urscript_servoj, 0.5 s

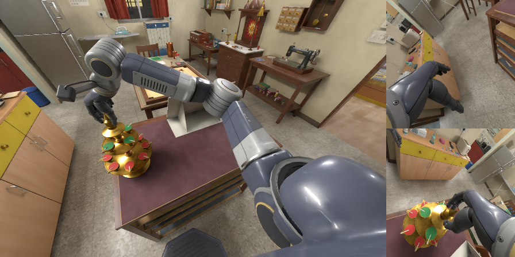R joints 5 98 -69 70 76 -78 22, 544 96 1142, 0 0 -100, 73 68 0, 34, tips 13 22 124, 24 71 126, 5 71 125, -10 41 58, -22 40 52. L joints 88 60 -52 84 63 -83 -18, 429 556 983, 0 0 -100, -100 -9 0, 96, tips 15 12 123, 21 -106 124, 4 -106 125, -13 -107 122, -28 -104 102. Torso joints 581. Base. Head -25 45. Camera 107 -33 1445, 64 -30 -71, -42 -91 0
servoj([0.0911, 1.7065, -1.1974, 1.2198, 1.3303, -1.3651, 0.3787]) # right
rq_move(165) # right
set_thumb([0.013, 0.022, 0.124]) # right
set_index([0.024, 0.071, 0.126]) # right
set_middle([0.005, 0.071, 0.125]) # right
set_ring([-0.010, 0.041, 0.058]) # right
set_little([-0.022, 0.040, 0.052]) # right
servoj([1.5418, 1.0429, -0.9117, 1.4598, 1.1013, -1.4449, -0.3156]) # left
rq_move(0) # left
set_thumb([0.015, 0.012, 0.123]) # left
set_index([0.021, -0.106, 0.124]) # left
set_middle([0.004, -0.106, 0.125]) # left
set_ring([-0.013, -0.107, 0.122]) # left
set_little([-0.028, -0.104, 0.102]) # left
set_torso([0.581])
set_base([0.000, 0.000, 0.0000])
set_head([-0.4349, 0.7843])

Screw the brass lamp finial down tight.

servoj([-0.0741, 1.6594, -0.9997, 0.6822, 1.7098, -1.6145, -0.9218]) # right
rq_move(158) # right
set_thumb([0.015, 0.021, 0.124]) # right
set_index([0.024, 0.073, 0.126]) # right
set_middle([0.006, 0.072, 0.125]) # right
set_ring([-0.010, 0.040, 0.064]) # right
set_little([-0.021, 0.039, 0.057]) # right
servoj([1.5449, 1.0335, -0.9164, 1.4591, 1.0965, -1.4374, -0.3217]) # left
set_torso([0.585])
